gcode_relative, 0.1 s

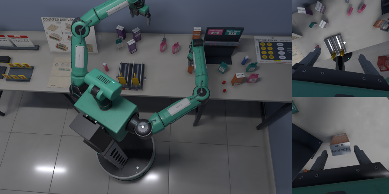R 746 -230 141, 0 -1 -100, -97 26 0, 76. L 610 120 516, 0 0 -100, 0 -100 0, 110. Base. Camera -192 -544 1658, 30 27 -91, 56 -83 -6

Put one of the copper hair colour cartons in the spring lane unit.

T1 G91 G1 X0.0 Y-0.1 Z-16.0
